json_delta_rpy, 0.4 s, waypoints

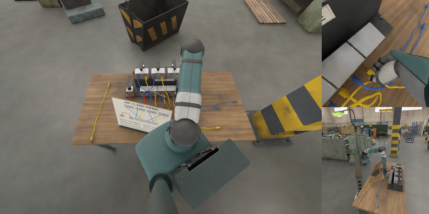R 425 -247 880, 33 49 -80, -35 -73 -59, 8, tips 15 35 124, 21 60 125, 4 56 125. Base. Head -30 63. Camera -6 141 1811, 39 -23 -89, -51 -86 0

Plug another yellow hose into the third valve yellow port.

{"arm": {"position": {"x": 11.7, "y": -6.2, "z": 0.5}, "rotation": {"roll": -0.4, "pitch": -0.5, "yaw": 0.1}, "grip": 0.00, "thumb": {"thumb_x": 2.8, "thumb_y": 21.2, "thumb_z": -7.9}, "index": {"index_x": -0.8, "index_y": -13.5, "index_z": -5.0}, "middle": {"middle_x": 0.9, "middle_y": -7.2, "middle_z": -3.5}}, "base": {"forward": 0.2, "left": 0.0, "turn_left": 0.0}, "head": {"pan": 0.1, "tilt": 0.0}}
